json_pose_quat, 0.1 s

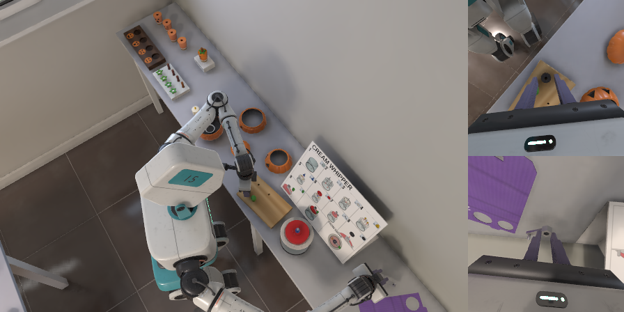R 721 -336 877, 59 16 -80, -26 97 0, 25. L 314 152 876, -1 0 -100, 32 95 0, 44. Base. Camera 227 -503 2479, 4 46 -89, 97 -24 -8
{"right": {"position": [0.721, -0.336, 0.877], "rotation": [0.317, -0.124, 0.939, 0.042], "gripper": 0.025}, "left": {"position": [0.314, 0.152, 0.876], "rotation": [0.004, -0.161, -0.987, 0.000], "gripper": 0.044}, "base": [0.000, 0.000, 0.000]}

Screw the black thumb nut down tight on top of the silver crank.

{"right": {"position": [0.688, -0.310, 0.900], "rotation": [0.315, -0.083, 0.945, 0.031], "gripper": 0.019}, "left": {"position": [0.314, 0.151, 0.861], "rotation": [0.003, -0.161, -0.987, -0.002]}}
